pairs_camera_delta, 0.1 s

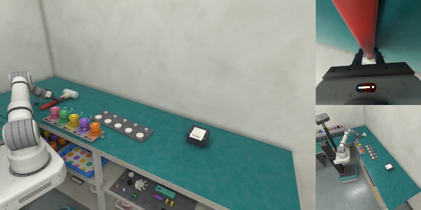R -795 -44 1579, 52 32 79, -84 4 54, 33. Base. Camera 807, 7 -87 -48

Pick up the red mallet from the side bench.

grip=-33 | base forward=+0 left=+0 turn_left=+0.0
